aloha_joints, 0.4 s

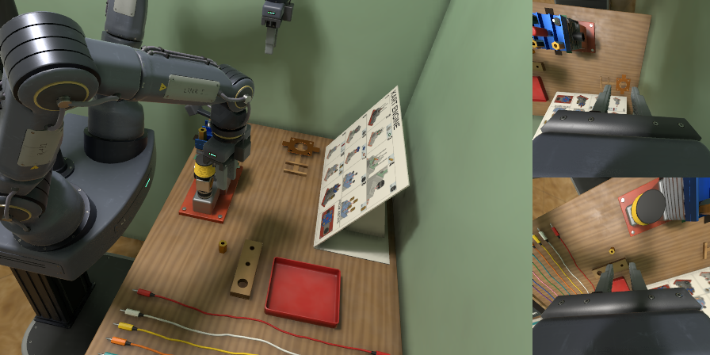R joints -18 33 22 100 -31 66 71, 402 -13 1023, 1 0 -100, 29 96 0, 28. L joints -3 8 -15 82 -18 86 -12, 416 379 1158, 0 0 -100, 0 100 0, 36. Torso joints 538. Base. Camera 543 -636 1623, -7 73 -68, 98 18 10
[-0.047, 0.144, -0.267, 1.425, -0.307, 1.500, -0.210, 0.33, -0.308, 0.571, 0.389, 1.747, -0.536, 1.144, 1.247, 0.26, 0.538, 0.000, 0.000, 0.000]

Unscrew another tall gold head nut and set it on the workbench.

[-0.047, 0.145, -0.267, 1.425, -0.307, 1.499, -0.210, 0.33, -0.579, 0.646, 0.328, 1.552, -0.435, 1.278, 1.787, 0.26, 0.538, 0.000, 0.000, 0.000]
